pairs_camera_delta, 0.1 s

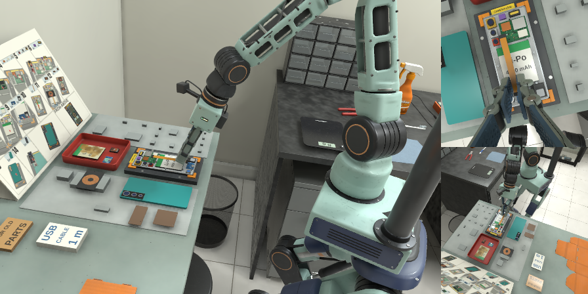R -99 20 980, -44 72 53, 12 -54 84, 9. Base. Camera 1444, 11 -83 -55

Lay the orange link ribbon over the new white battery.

position x=+3 y=+0 z=+12 grip=-2 | base forward=+0 left=+0 turn_left=+0.0
